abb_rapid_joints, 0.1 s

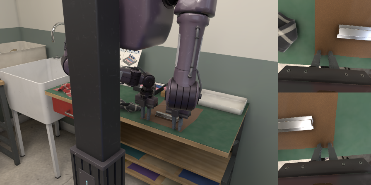R joints -15 4 -27 91 13 -75 11, 323 -93 833, 0 0 -100, 5 -100 0, 19. L joints -13 9 -29 91 -7 -76 40, 316 86 833, 0 0 -100, 5 -100 0, 22. Torso joints 945. Base. Camera -565 -488 1404, 76 53 -38, 58 -81 2
T_ROB_R: MoveAbsJ [-14.9,4.0,-26.6,90.8,13.1,-75.1,11.3], vmax, fine, tool0;
T_ROB_R: g_MoveTo 18.9;
T_ROB_L: MoveAbsJ [-12.6,9.4,-29.1,91.2,-7.4,-75.5,40.1], vmax, fine, tool0;
T_ROB_L: g_MoveTo 22.1;
Set_torso [944.6];
Set_base [0.0,0.0,0.0];

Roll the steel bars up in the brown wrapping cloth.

T_ROB_R: MoveAbsJ [-14.9,3.8,-26.7,90.7,13.1,-75.1,11.4], vmax, fine, tool0;
T_ROB_R: g_MoveTo 16.8;
T_ROB_L: MoveAbsJ [-12.4,9.4,-29.6,90.9,-7.1,-75.4,40.3], vmax, fine, tool0;
T_ROB_L: g_MoveTo 18.2;
Set_base [-0.1,-0.2,0.0];
